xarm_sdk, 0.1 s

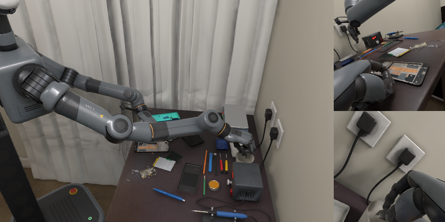R 685 -656 833, 21 -27 -94, 57 -74 35, 0, tips 19 33 124, 23 44 116, 6 44 75, -13 40 67. L 475 -232 732, -28 -29 -92, -24 94 -22, 0, tips 36 -78 95, 30 -110 121, 6 -40 65, -13 -37 59. Camera -87 -1131 1620, 50 66 -57, 79 -61 0
right.set_servo_cartesian([684.7, -656.3, 832.7, 159.7, -0.1, 37.8])
right.set_gripper_position(0)
right.move_thumb(18.6, 33.0, 124.5)
right.move_index(23.4, 43.8, 116.2)
right.move_middle(5.6, 43.7, 74.8)
right.move_ring(-13.1, 40.1, 66.6)
left.set_servo_cartesian([474.8, -232.3, 731.8, -166.5, -19.4, -170.0])
left.set_gripper_position(0)
left.move_thumb(35.6, -77.8, 94.6)
left.move_index(29.5, -110.0, 120.6)
left.move_middle(5.6, -40.5, 64.9)
left.move_ring(-13.0, -37.3, 59.3)

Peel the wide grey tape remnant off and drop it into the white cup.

right.set_servo_cartesian([685.8, -657.0, 830.9, 159.8, 0.0, 37.8])
right.move_thumb(19.1, 36.1, 123.8)
right.move_index(24.4, 55.8, 122.2)
right.move_middle(5.6, 43.8, 74.4)
right.move_ring(-13.2, 40.2, 66.2)
left.set_servo_cartesian([474.0, -229.3, 720.9, -169.2, -19.4, -169.3])
left.move_thumb(35.9, -77.5, 94.8)
left.move_index(28.6, -95.3, 124.5)
left.move_ring(-12.9, -37.1, 59.2)
